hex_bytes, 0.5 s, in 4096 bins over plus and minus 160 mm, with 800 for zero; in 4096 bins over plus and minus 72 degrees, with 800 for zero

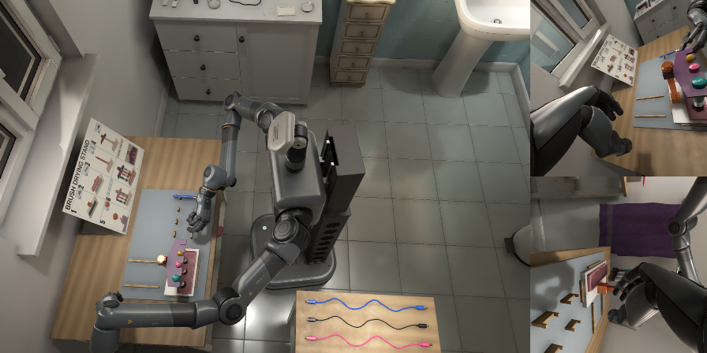R -303 1465 512, -73 60 -33, 31 -13 -94, 26, tips 16 26 124, 25 68 125, 6 68 125, -13 40 66. L -477 1320 169, 1 100 1, 53 0 -85, 46, tips 17 -15 124, 26 -78 125, 6 -78 125, -13 -40 66. Base. Camera 1597, -1 90 44, 100 1 0

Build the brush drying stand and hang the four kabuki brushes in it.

82C4F77E88ACA1D8ACBC680080080080080080080080080080080080080080080080080080084E800800800800800800800800800800800800800800800
